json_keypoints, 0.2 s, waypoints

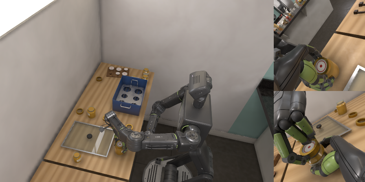R 460 177 40, 45 78 -43, 86 -50 0, 61, tips 15 8 124, 24 84 125, 7 84 125, -10 43 56, -22 41 51. L 459 181 95, -1 2 -100, 90 -44 -2, 51, tips 15 -12 124, 24 -78 125, 6 -78 125, -10 -43 56, -22 -42 51. Base. Camera 281 967 1348, 10 -73 -68, -97 -21 9
{"right": {"points": [405.6, 83.6, 91.4, 424.8, 197.7, 39.9, 494.8, 157.0, 39.5], "thumb": [15.1, 8.1, 124.3], "index": [23.5, 83.9, 125.4], "middle": [7.0, 84.3, 125.0], "ring": [-9.8, 42.7, 55.7], "little": [-21.9, 41.3, 50.7]}, "left": {"points": [460.8, 178.9, 215.4, 491.4, 164.9, 94.8, 427.5, 196.6, 96.0], "thumb": [15.1, -11.7, 124.3], "index": [23.7, -78.2, 125.4], "middle": [6.3, -77.9, 125.4], "ring": [-10.3, -43.1, 56.0], "little": [-22.0, -41.8, 50.9]}, "base": [0.0, 0.0, 0.000]}

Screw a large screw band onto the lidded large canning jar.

{"right": {"points": [405.4, 83.7, 91.4, 431.3, 194.0, 39.7, 488.4, 160.8, 39.6], "thumb": [15.1, 39.1, 118.8], "index": [22.0, 68.1, 123.5], "middle": [6.3, 69.0, 122.4], "ring": [-9.9, 42.5, 56.1], "little": [-21.2, 40.5, 51.3]}, "left": {"points": [461.8, 181.0, 214.3, 494.7, 165.8, 94.4, 430.0, 197.8, 94.3], "thumb": [15.2, -9.7, 124.3], "index": [23.7, -80.2, 125.4], "middle": [6.3, -79.9, 125.4], "ring": [-10.6, -42.6, 55.8], "little": [-21.3, -41.0, 51.6]}}
